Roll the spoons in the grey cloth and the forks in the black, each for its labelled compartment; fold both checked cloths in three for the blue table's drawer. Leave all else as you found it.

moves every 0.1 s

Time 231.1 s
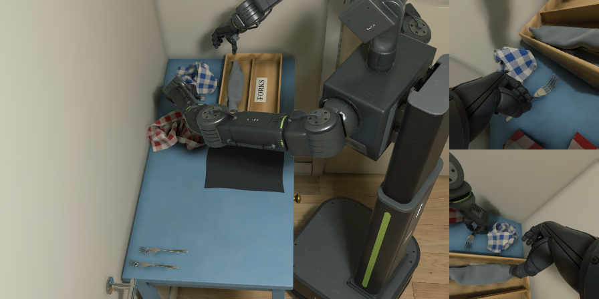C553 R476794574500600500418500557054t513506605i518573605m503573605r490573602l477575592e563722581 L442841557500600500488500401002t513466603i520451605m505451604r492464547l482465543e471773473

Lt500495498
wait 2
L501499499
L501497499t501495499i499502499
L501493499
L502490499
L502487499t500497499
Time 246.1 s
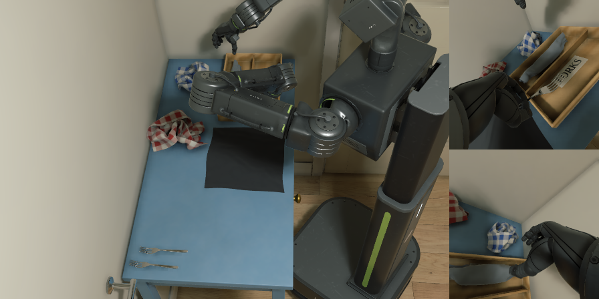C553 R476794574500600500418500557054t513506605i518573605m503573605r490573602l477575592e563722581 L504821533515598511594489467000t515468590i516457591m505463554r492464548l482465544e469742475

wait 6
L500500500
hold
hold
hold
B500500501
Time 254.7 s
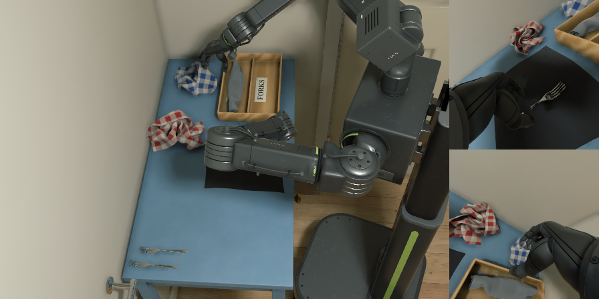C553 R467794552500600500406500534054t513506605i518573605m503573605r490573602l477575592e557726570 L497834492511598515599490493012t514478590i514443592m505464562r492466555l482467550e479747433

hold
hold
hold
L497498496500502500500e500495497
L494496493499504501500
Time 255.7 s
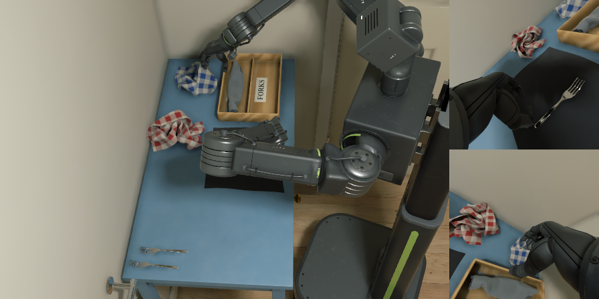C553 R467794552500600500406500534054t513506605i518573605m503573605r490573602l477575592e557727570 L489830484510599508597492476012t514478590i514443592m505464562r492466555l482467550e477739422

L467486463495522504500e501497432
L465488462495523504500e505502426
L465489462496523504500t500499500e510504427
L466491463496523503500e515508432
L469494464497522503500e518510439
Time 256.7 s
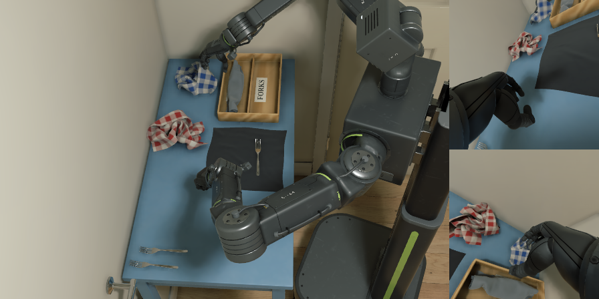C553 R467794552500600500406500534054t513506605i518573605m503573605r490573602l477575592e557727570 L462824454502600495564495423012t514478591i514443592m505464562r492466555l482467550e489744372

L473501463500523503500e519509473
L473501462500523503500e516509479
R501500500 L473502463500523503500e514512482
L473502464500523503500e510514486
L474502464501523503500
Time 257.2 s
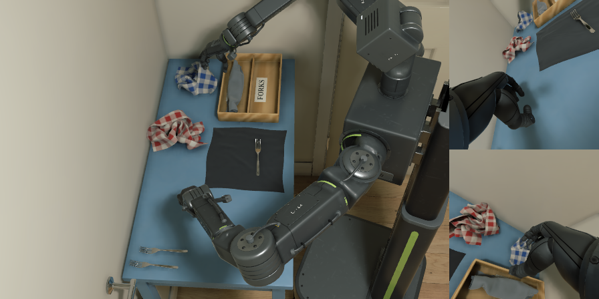C553 R467794552500600500406500534054t513506605i518573605m503573605r490573602l477575592e557727570 L450826438497600495535497407012t514478591i514443592m505464562r492466555l482467550e496748362

L475502465501523503500
L476502467501521503500
L478503470501520503500
L479503473501517503500
L480504476501515503500
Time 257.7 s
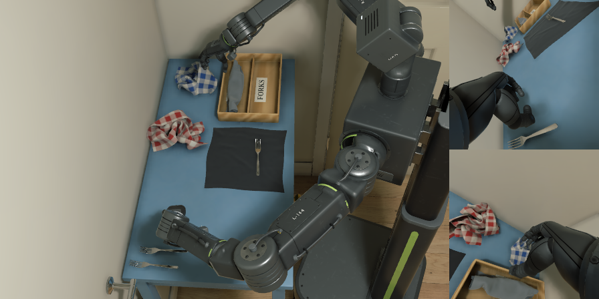C553 R467794552500600500406500534054t513506605i518573605m503573605r490573602l477575592e557727570 L440827424492600499506499400012t514478591i514443592m505464562r492466555l482467550e497753361

L482504479501512503500
L484504483500509502500
L485505487500506501500
L487507491
L488510493
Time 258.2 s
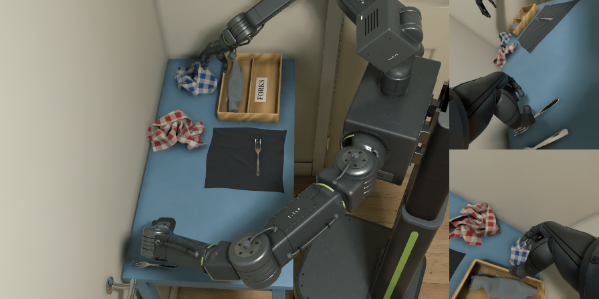C553 R467794551500600500406500534054t513506605i518573605m503573605r490573602l477575592e557727570 L432829417490600501494500400012t514478591i514443592m505464562r492466555l482467550e494756365

L489514495
L490517496
L493515497499500501500e491507513
L495512499e493505511
L498506499e495503507
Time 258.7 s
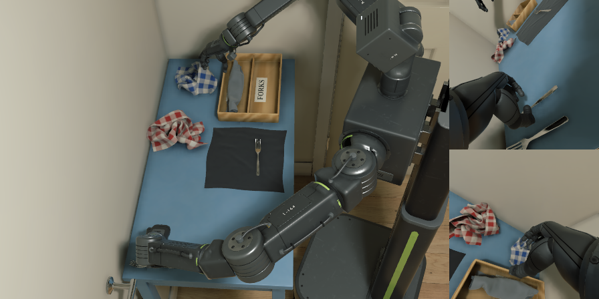C553 R467794552500600500406500534054t513506605i518573605m503573605r490573602l477575592e557727570 L428836415490599501493500400012t514478591i514443592m505464562r492466555l482467550e490759370

Le496502505
L501500500
hold
hold
L501503501500501500500
L501507501
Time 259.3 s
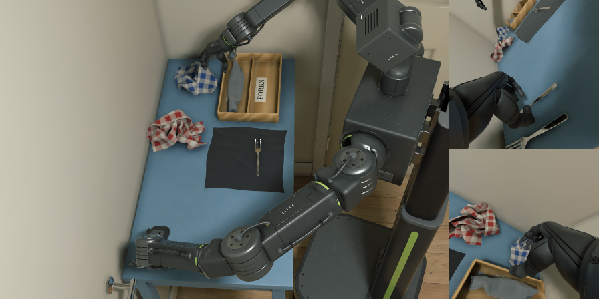C553 R467794552500600500406500534054t513506605i518573605m503573605r490573602l477575592e557727570 L427837415490599500493500400012t514478591i514443592m505464562r492466555l482467550e490759371

L502512502500502500500
L502513502
L502513502
L501511501
L501509500
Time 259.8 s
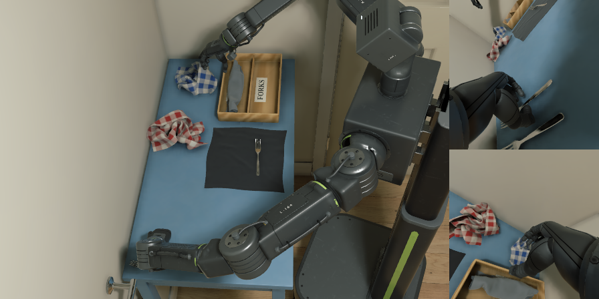C553 R467794552500600500406500534054t513506605i518573605m503573605r490573602l477575592e557727570 L427843415490599501491500400012t514478591i514443592m505464562r492466555l482467550e489763373

L501507500
L501505500
hold
L502501500
hold
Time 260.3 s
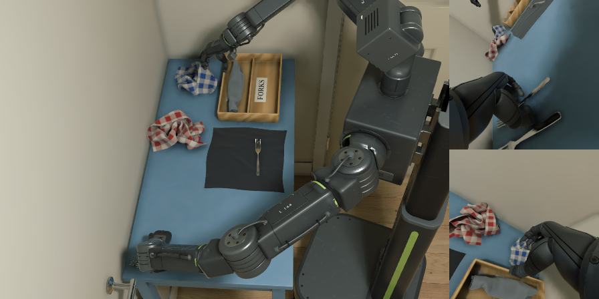C553 R467794552500600500406500534054t513506605i518573605m503573605r490573602l477575592e557726570 L427845416490599501491500400011t514478591i514444591m505464562r492466555l482467550e489764374

hold
hold
Lt500496500i500505500
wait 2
Lt500497500i500504501
Li500504501
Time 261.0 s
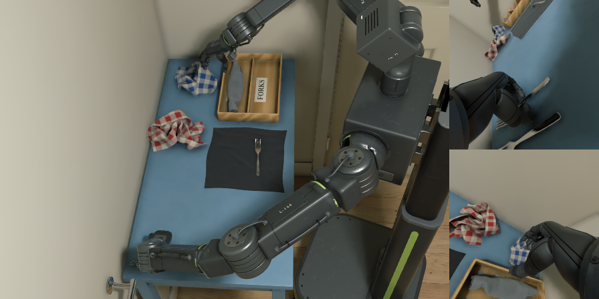C553 R467794552500600500406500534054t513506605i518573605m503573605r490573602l477575592e557727570 L427845416490599501491500400005t514474591i515449591m505464562r492466555l482467550e489764374

Li500504501
Lt500498500i500505501
Lt500497500i500505500
Lt500496500i500505500
Lt500496500
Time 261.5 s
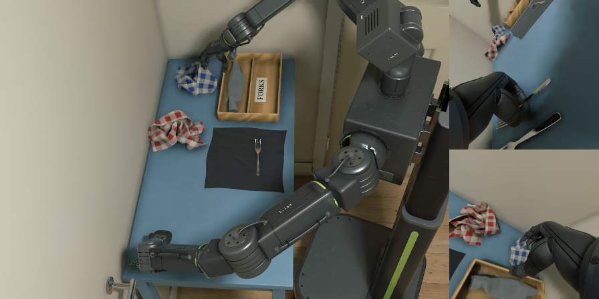C553 R467794552500600500406500534054t513506605i518573605m503573605r490573602l477575592e557727570 L427845416490599501491500400000t514471591i516455592m505464562r492466555l482467550e489764374

Lt500499498i500501499
Lt501497498i501503498m500500498r500500498l500500498
Lm500500497l501500498
L501500500t501496498i501504498r500500497
Li500504499m500500497l501500498
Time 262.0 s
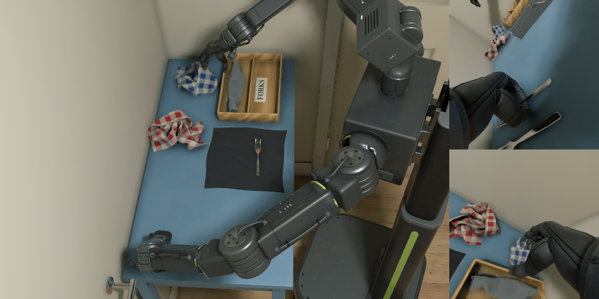C553 R467794552500600500406500534054t513506605i518573605m503573605r490573602l477575592e557727570 L427845415490599501491500400000t515470590i516455591m505464559r492466553l483467548e489764374

Lm500500497r500500498
Lr500500498l500500498
Lm500500497r500500498l500500498
hold
L501499500r500499498l500499498
L501497500
L501494500m500499499
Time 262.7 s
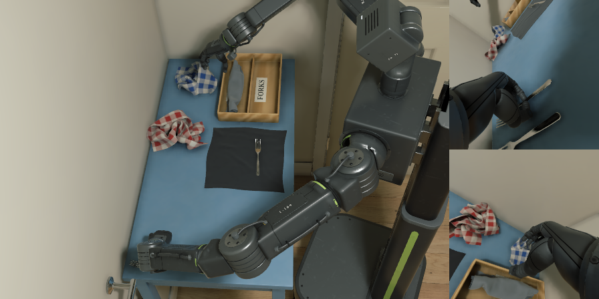C553 R467794552500600500406500534054t513506605i518573605m503573605r490573602l477575592e557727570 L427845415490599501491500400000t515470590i516456591m506463555r492466550l482466544e489764374

L501490500
L501487500t500496499i501504498r500499499
L501486500
L501485500
L501485501
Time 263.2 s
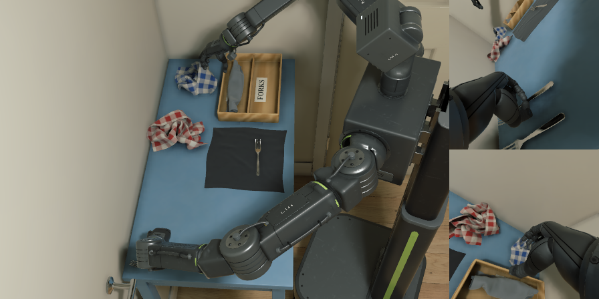C553 R467794552500600500406500534054t513506605i518573605m503573605r490573602l477575592e557726570 L427840415490599501491500400000t515469590i516456592m506462554r492465549l482466544e489762372

L502486501
L501487501
L501489500
L501492500
hold
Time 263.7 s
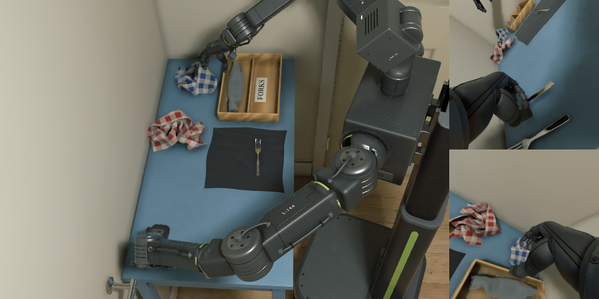C553 R467794552500600500406500534054t513506605i518573605m503573605r490573602l477575592e557727570 L427836415490599501491500400000t515469590i516456592m506462554r492465548l482466544e490760370

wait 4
L502498501
hold
hold
hold
L505494505500498500500
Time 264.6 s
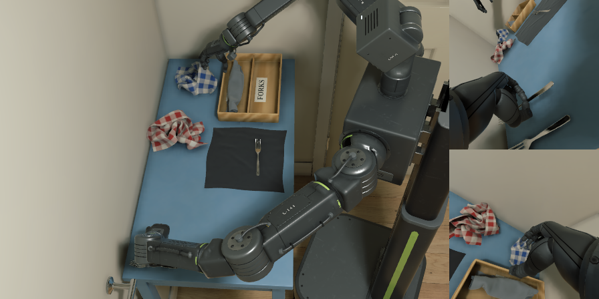C553 R467794552500600500406500534054t513506605i518573605m503573605r490573602l477575592e557727570 L427835415490599501491500400000t515469590i516456592m506462554r492465548l482466544e490759370

L510490510499494500500
L517483518499489500500
L522479523498485499500
L526479528498483499500
L527483529498482498500
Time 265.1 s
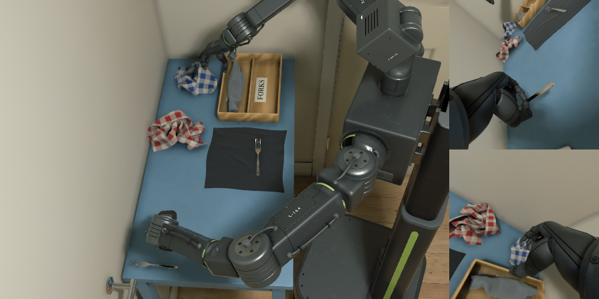C553 R467794552500600500406500534054t513506605i518573605m503573605r490573602l477575592e557727570 L435828423491599496509497400000t515469590i516456591m506462554r492465548l482466544e494754364

L526489529499483498500
L525494529499483498500i501505497l500499500
L525497529500483498500
L526499530500482498500
L527500532500481498500
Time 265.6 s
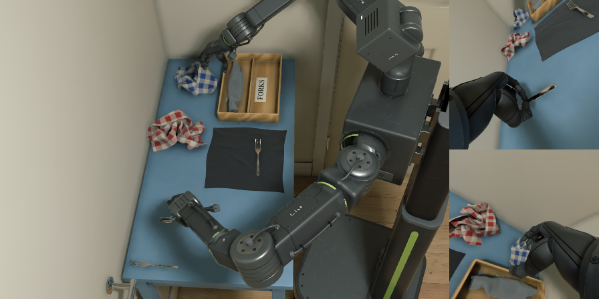C553 R467794552500600500406500534054t513506605i518573605m503573605r490573602l477575592e557727570 L445827436495600493534495406000t514469591i517457591m506462554r492465548l482465544e495751363

L528500533499481498500
L528500534499480498500
L528500534499479498500
L528500535500479498500
L529500535500478498500
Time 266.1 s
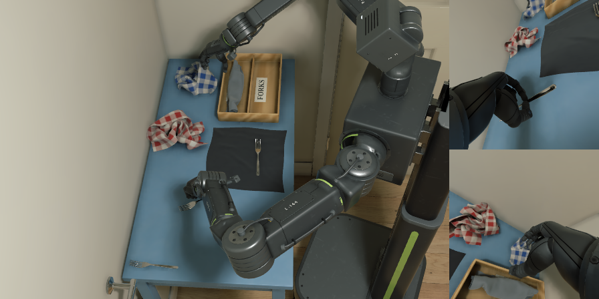C553 R467794552500600500406500534054t513506605i518573605m503573605r490573602l477575592e557727570 L457827450501600490559492420000t514469591i517457591m506462554r492465548l482465544e491751368

L529500536500478498500t502496498
L529500536499478498500
L529501536499479498500
L529501535499479498500
L529502534499480498500e481505547
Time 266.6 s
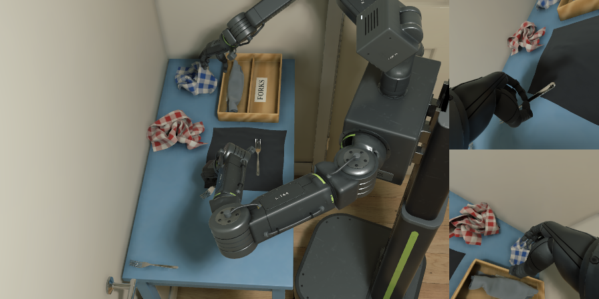C553 R467794552500600500406500534054t513506605i518573605m503573605r490573602l477575592e557727570 L468828465507599490581489442000t515470591i517457591m506462554r492465548l482465544e483755382

L527501534499480499500
L527502533499481499500e485503553
L526502532499482498500e488499555
L526502530499483498500e490492554
L524502529499484498500e494490556
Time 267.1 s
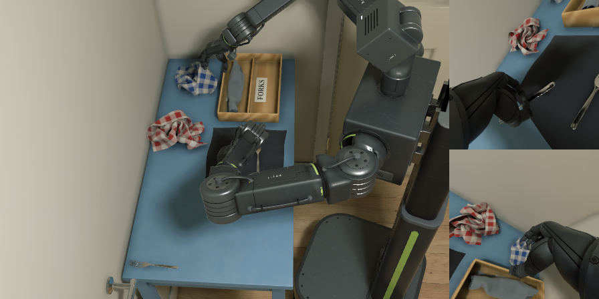C553 R467794552500600500406500534054t513506605i518573605m503573605r490573602l477575592e557727570 L479829478512599491593486466000t515470591i517457591m506462554r492465548l482465544e477755403

L522501527499485499500e497490552
L521502525499486499500e500491549
L519502523499488499500e502490545
L517503521499489499500e503489542
L515502519499491499500e506489538
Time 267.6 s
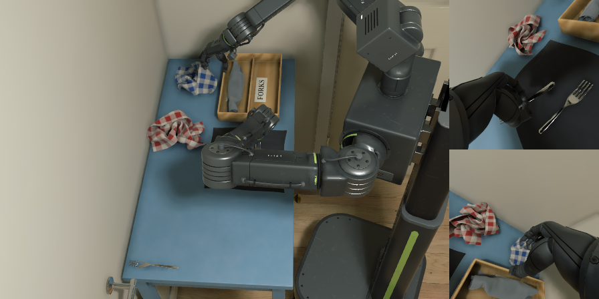C553 R467794552500600500406500534054t513506605i518573605m503573605r490573602l477575592e557727570 L487830489515599492597484485000t515470591i517457591m506462554r492465548l482465544e477751424

L513503516500492499500e506489532
L512503513500495499500e506490527
L509503510500497499500e506493522
L507504508500498500500e505493518
L505507506e505497516
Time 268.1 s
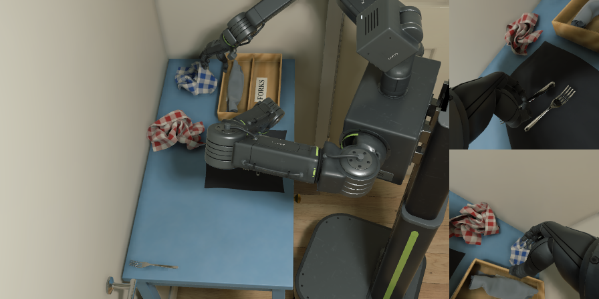C553 R467794552500600500406500534054t513506605i518573605m503573605r490573602l477575592e557727570 L492832494517598493598482491000t515470591i517457591m506462554r492465548l482465544e479747435

L505510505t501495498i499503498e505498515
L505513505e505501515
L504515504
L504516504
L503516503
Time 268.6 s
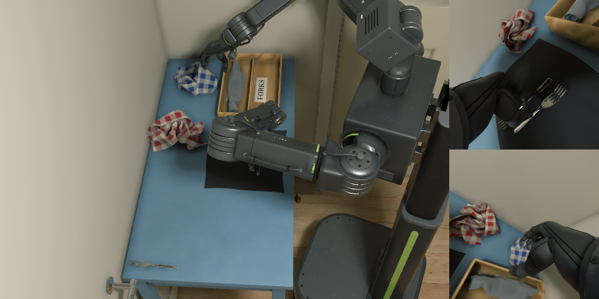C553 R467794552500600500406500534054t513506605i518573605m503573605r490573602l477575592e557726570 L493838496517598493598483492000t515469591i516457591m506462554r492465548l482465544e481748441

L503514502
L503512501
L502508501
hold
hold
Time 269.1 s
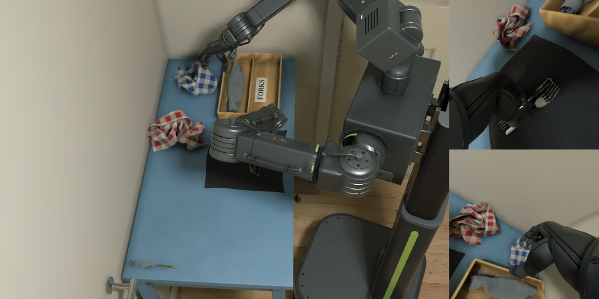C553 R467794552500600500406500534054t513506605i518573605m503573605r490573602l477575592e557726570 L494842497517598493598483491000t515469591i516457591m506462554r492465548l482465544e482752443

L500500499
hold
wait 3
L500500498
hold
hold
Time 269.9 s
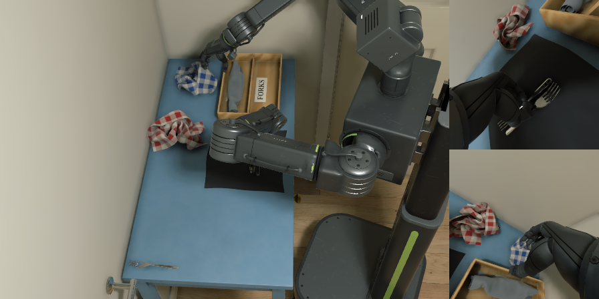C553 R467794552500600500406500534054t513506605i518573605m503573605r490573602l477575592e557726570 L493842497517598493598483491000t515469591i516457591m506462554r492465548l482465544e481752442

hold
Lt500496498i500502499
Lt500499500i500501500
Lt500501500i500499500
Lt500502500
Li500498500
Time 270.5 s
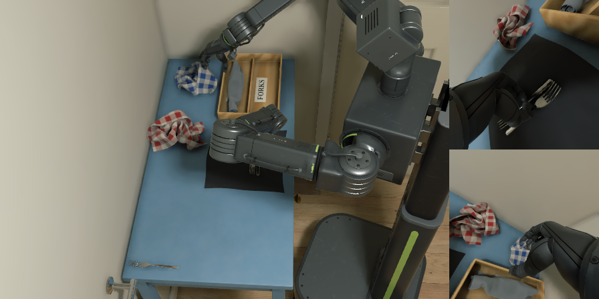C553 R467794552500600500406500534054t513506605i518573605m503573605r490573602l477575592e557726570 L493842497517598493598483491000t515470591i516456591m506462554r492465548l482465544e481752442

hold
Lt500502500i499495500m500501502r500500502l500501502
Lt500501500i499495501m500500505r500501504
Lt499500500r500501503
Lm500500502l501502503
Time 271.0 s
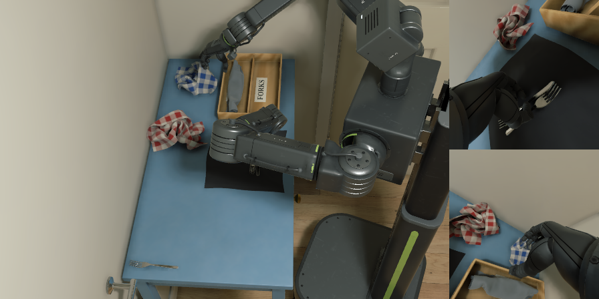C553 R467794552500600500406500534054t513506605i518573605m503573605r490573602l477575592e557726570 L493842497517598493598483491002t515472591i515451592m506463558r492466552l482466546e481752442

Lt500501500i500497500m500500502r500500502
hold
Ll500500501
Lm500500503r500500502l500500501
Lt500502500i500498500
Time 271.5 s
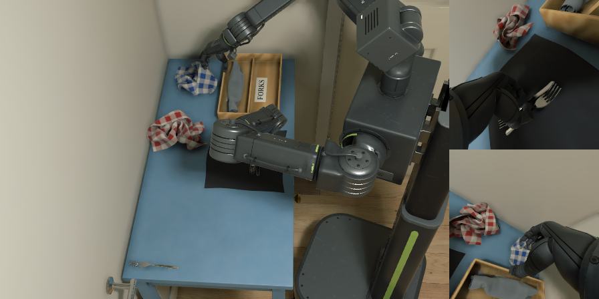C553 R467794552500600500406500534054t513506605i518573605m503573605r490573602l477575592e557726570 L493842497517598493598483491005t515473591i515448592m506463561r492466554l482468549e481752442

Lt499503500i499498500l500500501
hold
hold
Lt500502500i500498500
Lt500502500
Li500498500
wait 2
L501495499
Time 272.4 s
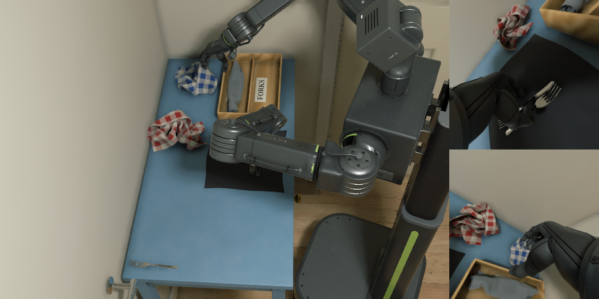C553 R467794552500600500406500534054t513506605i518573605m503573605r490573602l477575592e557726570 L493842497517598493598483491011t514477591i515444592m506463563r492466555l482468550e481752442

L501490498
L500483499
L500479499
L500479500e499484497
L501483499
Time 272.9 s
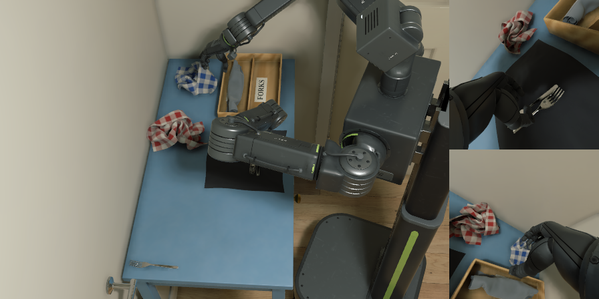C553 R467794552500600500406500534054t513506605i518573605m503573605r490573602l477575592e557726570 L493836497517598493598483491011t514477591i515444592m506463563r492466555l482468550e481748441

L501490499
L501495499
hold
hold
hold
L498498495500502500500
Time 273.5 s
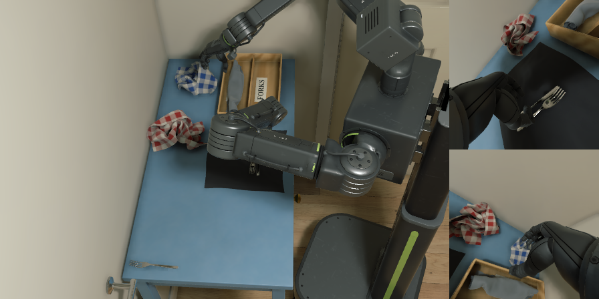C553 R467794552500600500406500534054t513506605i518573605m503573605r490573602l477575592e557726570 L493834497517598493598483491011t514477591i515444592m506463563r492466555l482468550e481746441

L494496490500504501500
L488493481500508502500
L482491472501511503500
L477489464501515503500e491482456
L473487457501517503500e493479448
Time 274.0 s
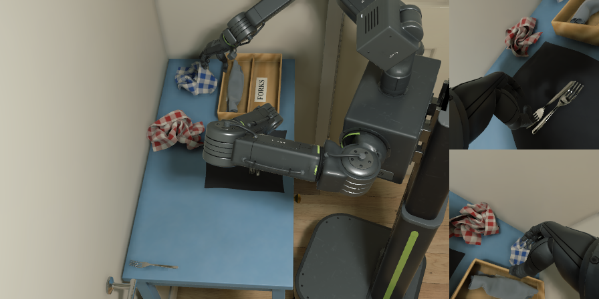C553 R467794552500600500406500534054t513506605i518573605m503573605r490573602l477575592e557726570 L488831489513599492597486480011t514477591i515444592m506463563r492466555l482468550e478742431

L470486452500520504500e495484436
L467486450500521504500e498498421
L467487449500522505500e503511408
L466488449500522505500e512520406
L468491451500522505500e519520414
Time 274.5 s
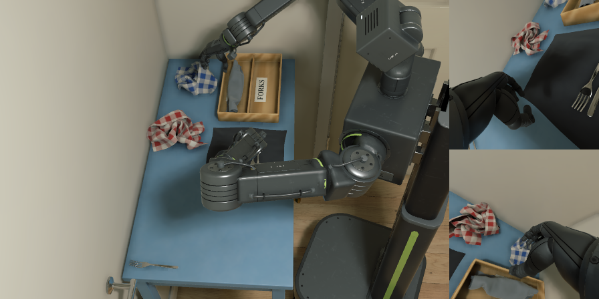C553 R467794552500600500406500534054t513506605i518573605m503573605r490573602l477575592e557726570 L474826469504599490587491451011t514477591i515444592m506463563r492466555l482468550e478741398

L470494454500521505500e525520424
L473496459500520504500e527517436
L475499462500519504500e528518446
L476499463500519504500e528514455
L476501463500520504500e527510461
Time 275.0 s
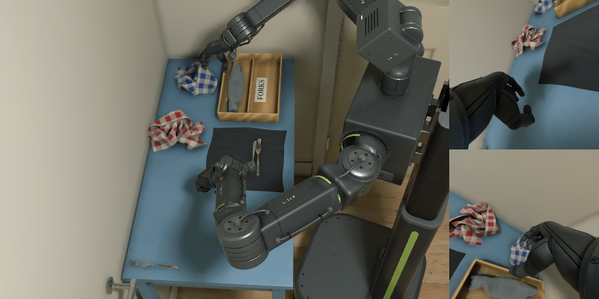C553 R467794552500600500406500534054t513506605i518573605m503573605r490573602l477575592e557727570 L462824451496599490569496428011t514477591i515444592m506463563r492466555l482468550e490748370

L476501463500521504500e525507467
L476501463500522504500e523506473
L476501463500522504500e520505478
L477501463500523504500
L477501464500523504500
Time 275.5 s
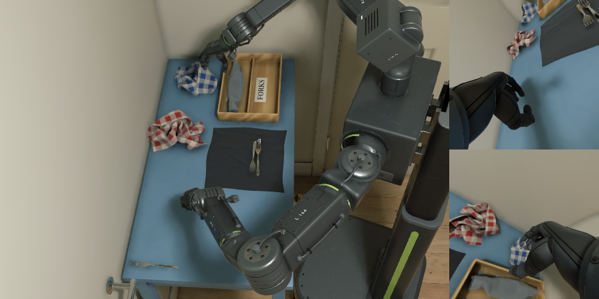C553 R467794552500600500406500534054t513506605i518573605m503573605r490573602l477575592e557727570 L451825435488599493543499410011t514477591i515444592m506463563r492466555l482468550e500751358

L477501465500522505500
L478502466500521505500
L478502467499521504500
L479503469499520504500
L479502471500519504500
